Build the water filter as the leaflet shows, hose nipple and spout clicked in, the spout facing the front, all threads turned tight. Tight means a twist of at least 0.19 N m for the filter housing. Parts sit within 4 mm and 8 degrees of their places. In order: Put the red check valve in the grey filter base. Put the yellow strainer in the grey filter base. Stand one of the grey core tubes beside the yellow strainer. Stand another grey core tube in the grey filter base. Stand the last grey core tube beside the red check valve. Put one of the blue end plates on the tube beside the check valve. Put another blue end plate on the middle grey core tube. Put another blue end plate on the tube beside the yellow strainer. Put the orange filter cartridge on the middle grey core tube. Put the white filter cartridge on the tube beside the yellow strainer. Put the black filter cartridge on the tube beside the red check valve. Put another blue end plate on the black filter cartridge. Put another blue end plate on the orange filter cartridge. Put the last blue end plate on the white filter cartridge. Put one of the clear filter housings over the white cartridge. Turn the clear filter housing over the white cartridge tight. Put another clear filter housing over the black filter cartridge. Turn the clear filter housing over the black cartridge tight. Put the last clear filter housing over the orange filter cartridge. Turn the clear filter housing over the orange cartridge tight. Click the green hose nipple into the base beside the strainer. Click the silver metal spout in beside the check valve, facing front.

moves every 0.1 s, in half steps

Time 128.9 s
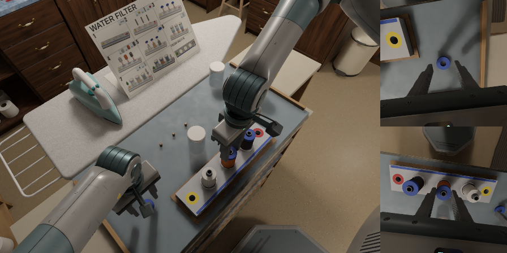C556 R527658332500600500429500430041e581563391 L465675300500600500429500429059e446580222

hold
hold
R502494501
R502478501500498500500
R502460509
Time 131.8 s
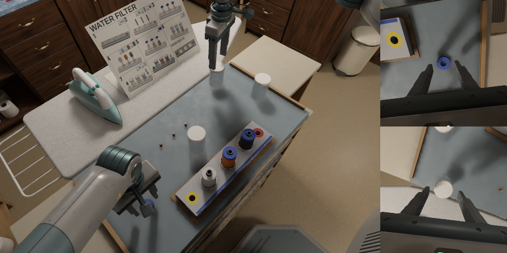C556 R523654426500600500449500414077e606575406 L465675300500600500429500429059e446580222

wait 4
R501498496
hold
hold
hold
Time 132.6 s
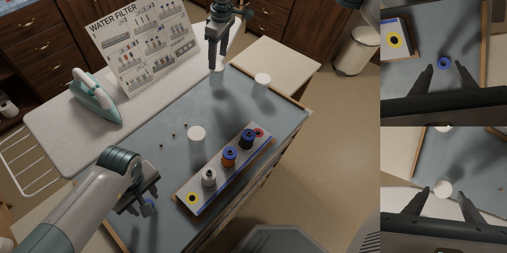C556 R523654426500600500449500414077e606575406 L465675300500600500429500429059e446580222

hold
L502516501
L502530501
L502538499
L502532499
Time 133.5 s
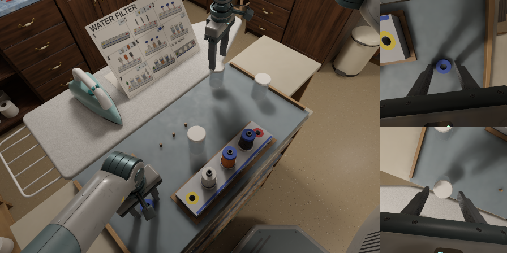C556 R523654426500600500449500414077e606575406 L465682300500600500429500430059e446584223

L502498501500500500500
L502498501500500500475
hold
hold
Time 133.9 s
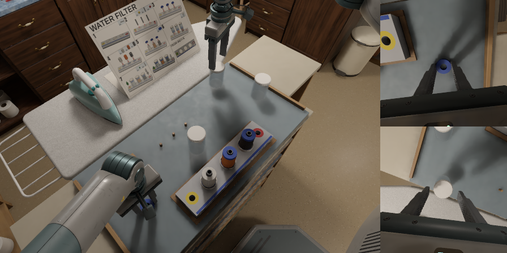C556 R523654426500600500449500414077e606575406 L465682300500600500429500430041e446584223

hold
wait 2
L508478500
L518458503
L540434511
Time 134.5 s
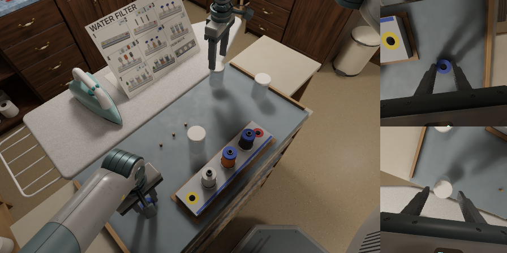C556 R523654426500600500449500414077e606575406 L466679301500600500429500430040e446583223

L565418518e507452533
L588410527e511444551
L605404534e515440564
L617408535e520442576
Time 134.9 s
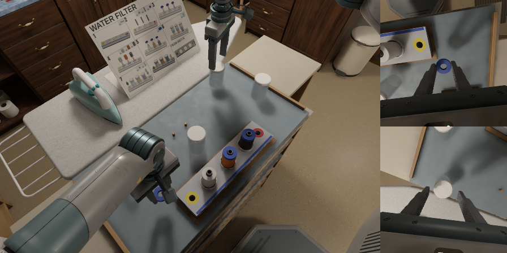C556 R523654426500600500449500414077e606575406 L479665306500600500429500430040e447575229

R502498499 L623412536e524442584
L627418538e530442592
L628428538e535444597
L623448536
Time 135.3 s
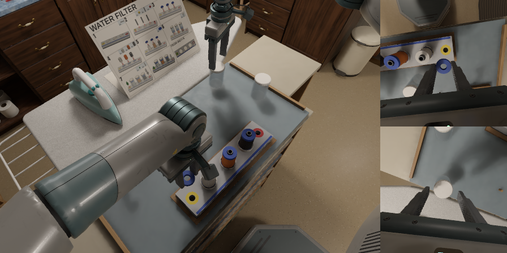C556 R523654426500600500449500414077e606575406 L499653312499600500429500430040e451565243

L609472533
L579498522
L551516512
L524518505
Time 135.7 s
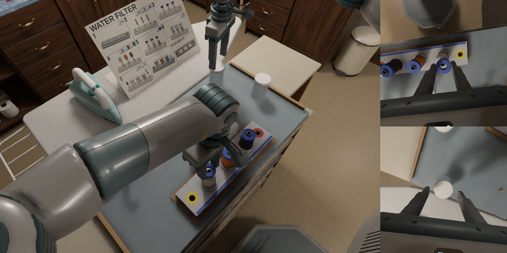C556 R523654426500600500449500414077e606575406 L510652316500600500429499430040e456562255

hold
hold
hold
hold
L502500499
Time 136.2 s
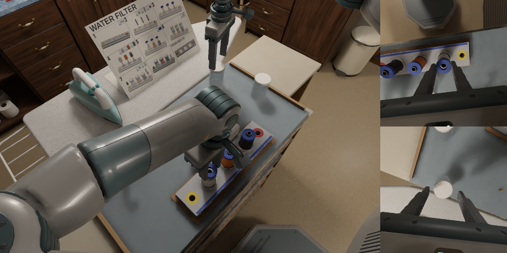C556 R523654426500600500449500414077e606575406 L511653316500600500429500430040e456563256

L502504499
L502508499
L501512498
L501516498
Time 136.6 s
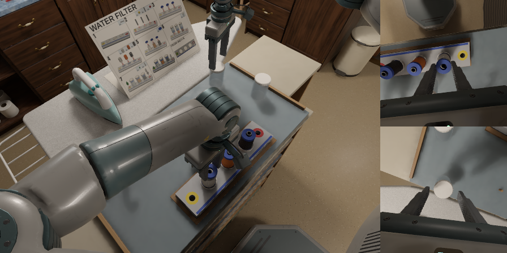C556 R523654426500600500449500414077e606575406 L512655317500600500429500430040e456564257

L501520498
L501518498
L501514498
hold
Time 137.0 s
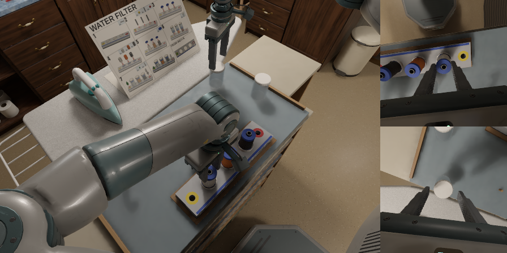C556 R523654426500600500449500414077e606575406 L511657317500600500429500430040e455566258

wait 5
L501500496
hold
hold
L501500496500500500512
hold
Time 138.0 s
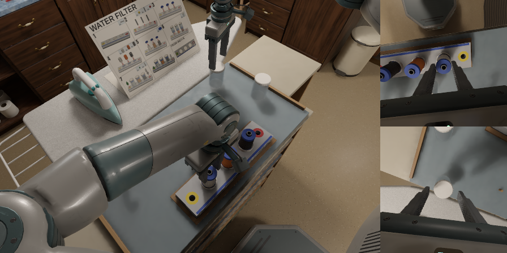C556 R523654426500600500449500414077e606575406 L512658316500600500429500430053e455566257

L501500498
hold
L501492498
L501482498
L499470504500482500500e505478497
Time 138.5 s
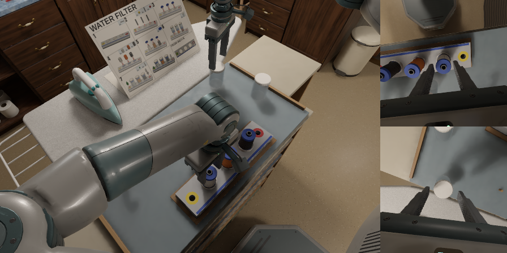C556 R523654426500600500449500414077e606575406 L511657316500600500429500430052e455566257

L498460514500448500500e510468503
L494458529500416500500e516464511
L491460545500392500500e517468519
L488470557500380500524e521474529
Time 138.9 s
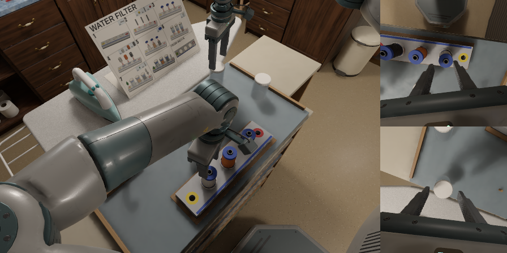C556 R523654426500600500449500414077e606575406 L511651320500600500458500409052e457560258

L485476567500372500500e523478536
L485484568500370500500e526480541
L484490570502370501500e527484543
L484494572502370501500e529486545
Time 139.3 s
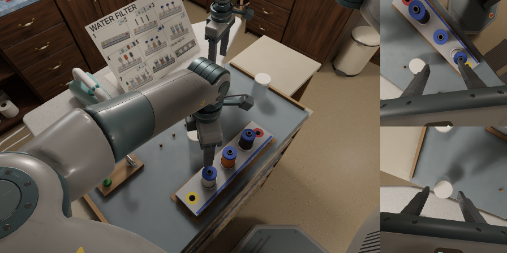C556 R523654426500600500449500414077e606575406 L508649331500600499526499403076e461556264

L482498572502370501500e532488548
L482502572502370501500
L482508570502370501500
L484514564502370501500
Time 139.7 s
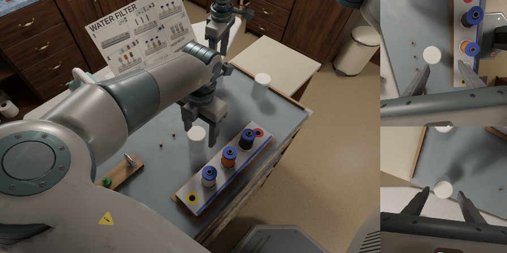C556 R523654426500600500449500414077e606575406 L505649341501600500577499436076e466554271

L487522554502370501500
L491524541500372500500e530496542
L493522525499372502500
L497516512499392502500
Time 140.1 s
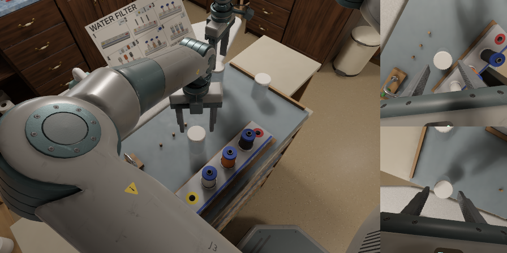C556 R523654426500600500449500414077e606575406 L503653350501600499599499510076e471553278

L499508504501428502500
hold
hold
L499500496
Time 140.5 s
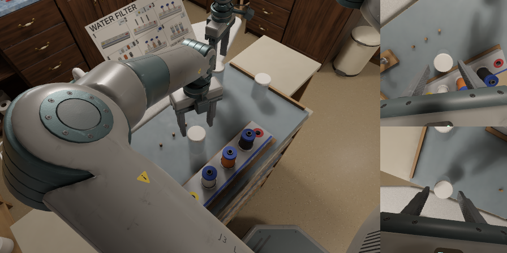C556 R523654426500600500449500414077e606575406 L503654351500600500592500540076e472552279

hold
hold
L501516496
L501534496
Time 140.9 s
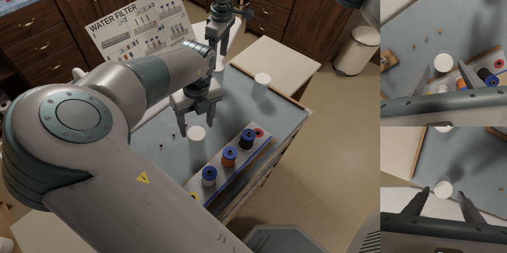C556 R523654426500600500449500414077e606575406 L503655351500600500591500540076e472552279

L501552496
L499558498
L499552498
L501540498
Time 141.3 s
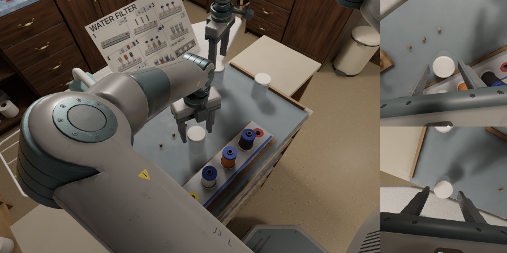C556 R523654426500600500449500414077e606575406 L503663351500600500591500540076e472557281

L501526498
L501514496
hold
hold
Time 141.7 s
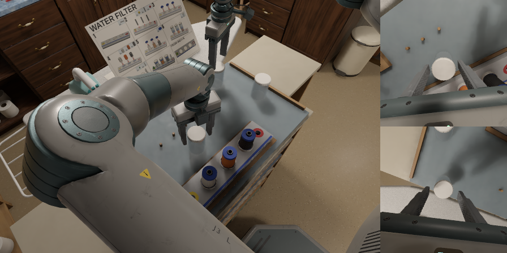C556 R523654426500600500449500414077e606575406 L503666351500600500591500540076e471559282

hold
L501500498500500500477
hold
hold
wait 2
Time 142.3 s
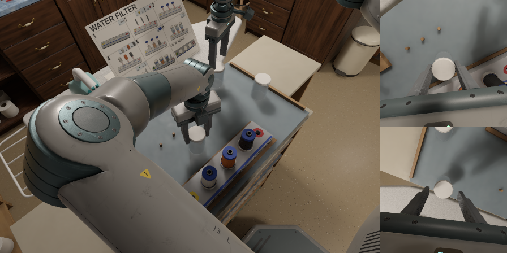C556 R523654426500600500449500414077e606575406 L503667351500600500591500540059e471559282

hold
L501480496500480500500
L502458492502460501500
L503430482502438501500e508444477
L507408469500424500500e512424466
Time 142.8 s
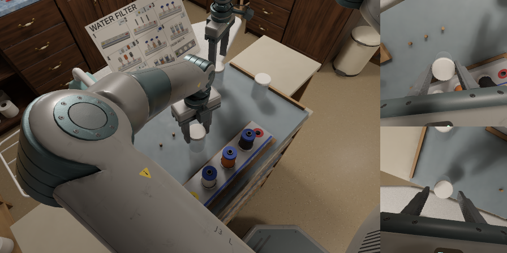C556 R523654426500600500449500414077e606575406 L503662350500600500584500555059e472555281

L512396449501414498500e514410452
L517392432501410498500
L519396416500410500500
L523404405498410499500
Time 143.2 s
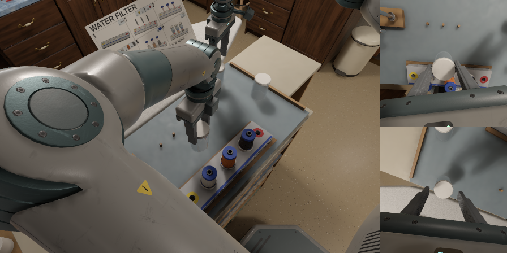C556 R523654426500600500449500414077e606575406 L505646342500600501549499587059e475539271

L523414394498410499500
L527426387498408499500
L526446391498408499500
L524472401498412499500e532430438
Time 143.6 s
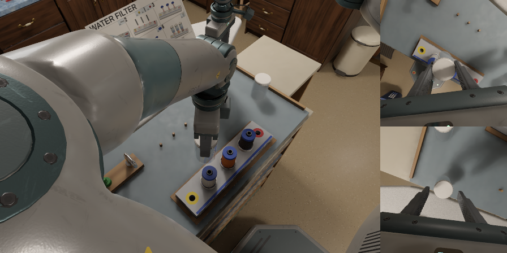C556 R523654426500600500449500414077e606575406 L509634325500600501502499600059e479524258

L518506428499428498500e527456470
L510536455498446499500e518482503
L506560479e508508531
L503574490500484500500e500522546
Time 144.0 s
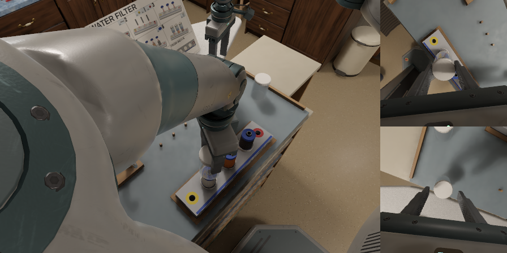C556 R523654426500600500449500414077e606575406 L512637317500600500469500595059e483518255

L501582496e498532553
L501582496
L501570496
L501552496
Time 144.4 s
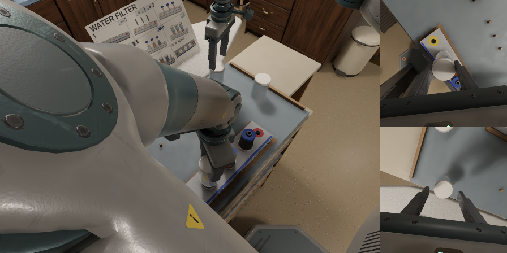C556 R523654426500600500449500414077e606575406 L512649316500600500466500594059e483522263

L501530496
hold
hold
hold
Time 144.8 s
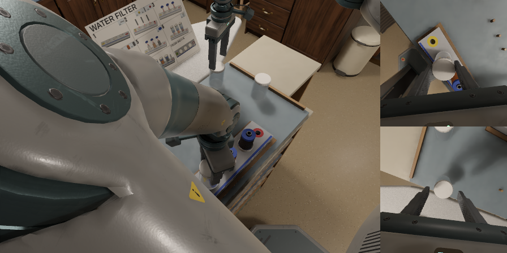C556 R523654426500600500449500414077e606575406 L512654316500600500466500594059e483524266

L501500498
hold
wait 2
L499500498500488500500
L499502498500476500500
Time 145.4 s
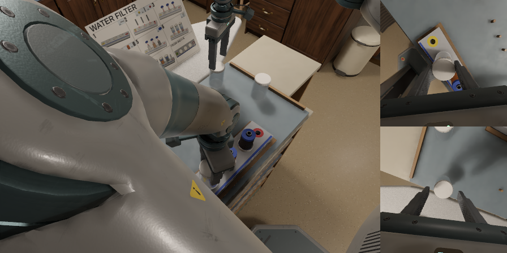C556 R523654426500600500449500414077e606575406 L512654316500600500464500593059e483524266

L499504498500466500500
L501506498500464500500
L501506498500462500500
L501508498500464500500
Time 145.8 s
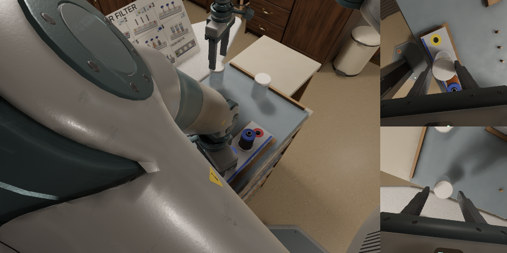C556 R523654426500600500449500414077e606575406 L511656317500600500446500584059e485523268

L501504498500472500500
L501502498
hold
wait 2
L501502496500544500500
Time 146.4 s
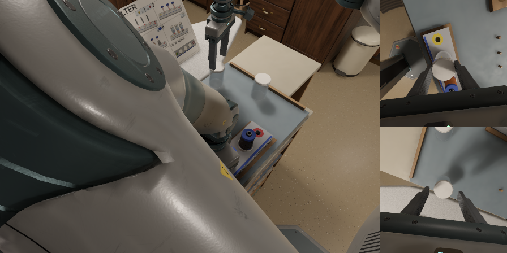C556 R523654426500600500449500414077e606575406 L511656316500600500441500581059e486522268

L503502497500592500500e427560478
L504502495500638500500e375618459
L504502495500656500500e348668449
L501502496501660498500e366666452
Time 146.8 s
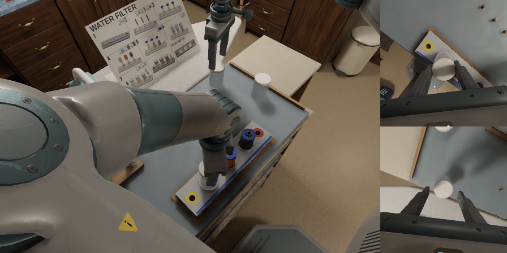C556 R523654426500600500449500414077e606575406 L511656316499600500505500600059e473534264

L501502496499658498500
L501502496499658498500
L501502496499658498500
L501502496499658498500e477544492
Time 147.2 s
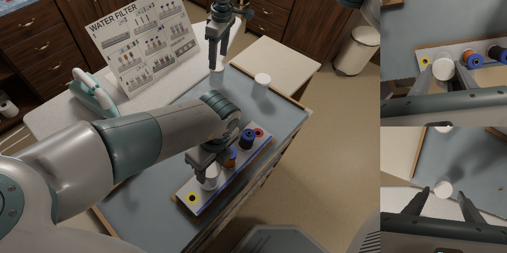C556 R523654426500600500449500414077e606575406 L511656316499600500578500563059e462550259

L501502496498658499500
L501502496498658499500
L501502496498658499500e485530496
L499502496498658499500
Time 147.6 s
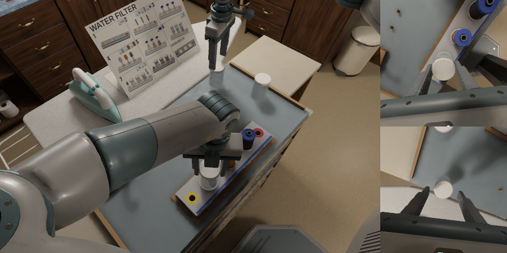C556 R523654426500600500449500414077e606575406 L511656317500600501599500483059e459555258

L499502496498658499500e490526499
L499502496498658499500
L499502496499658502500e490526499
L499502496499658502500
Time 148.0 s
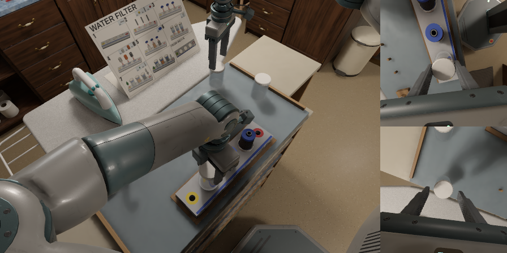C556 R523654426500600500449500414077e606575406 L511656316500600501553500415059e458559257

L499502496499658502500e492524500
L499502496499658502500
L499502496499658502500e495522503
L499502496499658502500
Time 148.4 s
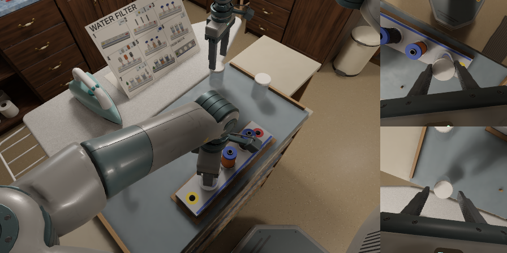C556 R523654426500600500449500414077e606575406 L511656316501600500472500404059e456562257

L499502496499658502500e495520503
L499502496499656502500
L499502498499658502500e495520503
L499502498500658500500
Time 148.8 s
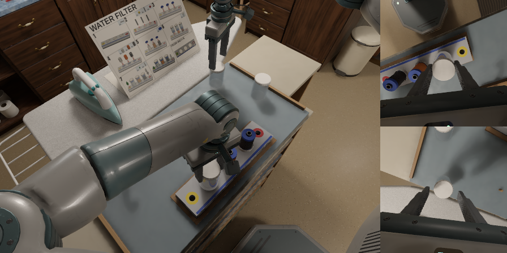C556 R523654426500600500449500414077e606575406 L511656316500600500415500448059e456565257

L501502498502658501500e494518498
L501502496502652501500
L501502496502616501500
hold
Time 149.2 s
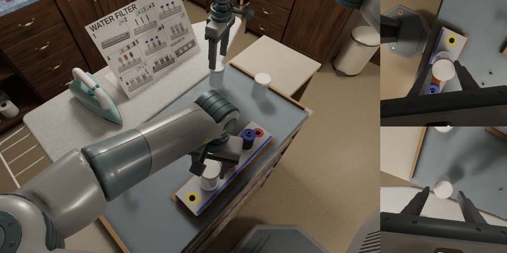C556 R523654426500600500449500414077e606575406 L511656316500600500404500529059e455567257

L501502496502532501500
hold
hold
hold
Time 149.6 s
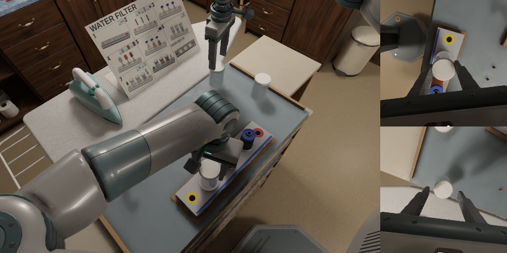C556 R523654426500600500449500414077e606575406 L511656316500600500407500537059e455567257

L501502498500502500510
hold
L501500498502496501500
L501498498502458501500e502496501
